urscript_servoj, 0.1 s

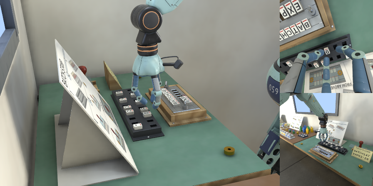R joints -2 42 80 0 50 -33, 576 20 898, 0 0 -100, 82 57 0, 30, tips 0 -16 147, 32 19 147, -14 8 147. Torso joints 283. Base. Camera 880 904 1307, -27 -88 -38, -95 32 -5
servoj([-0.0330, 0.7387, 1.4001, -0.0008, 0.8714, -0.5784])
rq_move(202)
set_thumb([0.000, -0.016, 0.147])
set_index([0.032, 0.019, 0.147])
set_middle([-0.014, 0.008, 0.147])
set_torso([0.283])
set_base([0.000, 0.000, 0.0000])

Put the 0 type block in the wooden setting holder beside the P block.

servoj([-0.0333, 0.7401, 1.4037, -0.0024, 0.8656, -0.4112])
rq_move(201)
set_middle([-0.015, 0.008, 0.148])
